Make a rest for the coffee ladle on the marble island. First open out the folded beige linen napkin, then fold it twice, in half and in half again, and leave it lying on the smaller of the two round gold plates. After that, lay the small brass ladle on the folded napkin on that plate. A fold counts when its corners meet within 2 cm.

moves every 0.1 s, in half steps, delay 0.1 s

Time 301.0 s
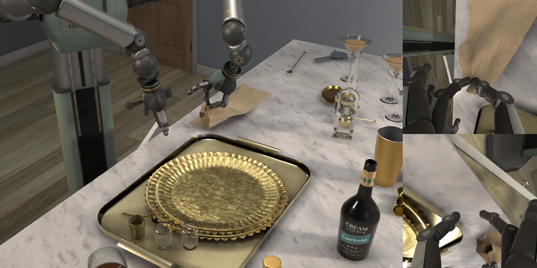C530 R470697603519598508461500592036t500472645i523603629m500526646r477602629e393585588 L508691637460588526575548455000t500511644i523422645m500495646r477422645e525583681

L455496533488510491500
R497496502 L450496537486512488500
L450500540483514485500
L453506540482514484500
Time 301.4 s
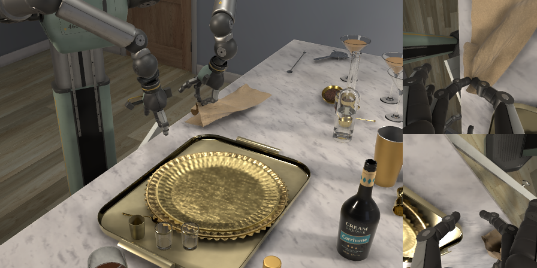C530 R470696604519598508461500592036t500472645i523603629m500526646r477602629e393585588 L499691644469593520574536443000t500511644i523422645m500495646r477423645e528581694

L454516539482514481500
L457522536483514478500
L464534526483512478500
L471544515484510480500e497502474
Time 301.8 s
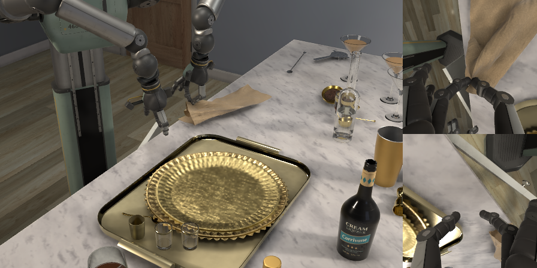C530 R470696604519598508461500592036t500472645i523603629m500526646r477602629e393585588 L491697651486599509572516432000t500511644i523422645m500495646r477423645e529582699

L481546505489506486500e495504461
L490540497494502492500
L493524498496500495500
hold
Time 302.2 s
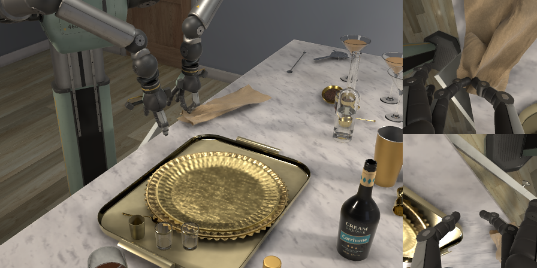C530 R470697603519598508461500592036t500472645i523603629m500526646r477602629e393585588 L489705651494600504571507429000t500511644i523422645m500495646r477423645e528583692

hold
hold
L498498501
R496498501500494500500
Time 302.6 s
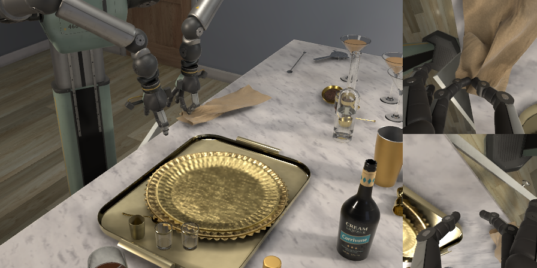C530 R470696604519598508461500592036t500472645i523603629m500526646r477602629e393585588 L489705652494600503571507429000t500511644i523422645m500495646r477423645e528583692

R495498504500484500500
R493498508500470500500
R490498513500456500500
R488498514500448500500
